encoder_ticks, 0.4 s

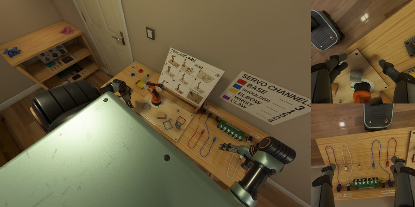R joints 5 0 107 0 -112 -90, 433 -237 221, 0 0 -100, 0 100 0, 126, tips 0 -75 146, 12 74 147, -12 74 147. L joints -18 48 77 59 -59 -139, 326 531 82, 11 -8 -99, 58 82 -1, 74, tips 0 46 145, 12 -45 146, -12 -45 146. Torso joints 945. Base. Camera 103 47 879, 38 34 -86, 66 -75 0
2104,2048,3266,2047,774,1024,126,0,-75,146,12,74,147,-12,74,147,1843,2596,2928,2720,1380,467,74,0,46,145,12,-45,146,-12,-45,146,945,0,0,2048

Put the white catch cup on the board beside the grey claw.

2107,2058,3260,2061,776,1028,126,0,-75,146,12,74,147,-12,74,147,1841,2597,2939,2712,1377,478,74,0,47,145,12,-45,146,-12,-45,146,945,3,-8,2037
